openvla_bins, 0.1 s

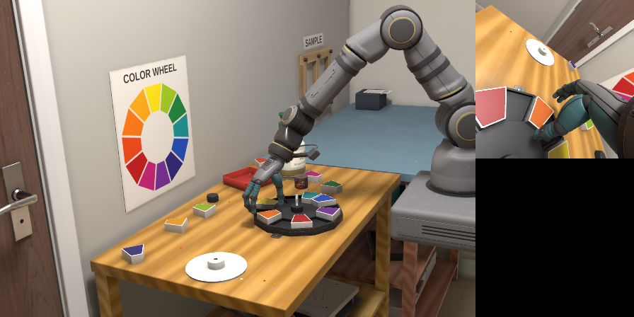R 69 112 1351, 6 96 28, -88 19 -44, 66, tips 12 -1 105, 18 78 106, 3 78 106. Base. Camera 552, -6 -96 -29

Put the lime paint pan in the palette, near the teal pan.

113 124 135 126 151 135 243 128 128 128 128 128 128 128 128 128 128 128 128
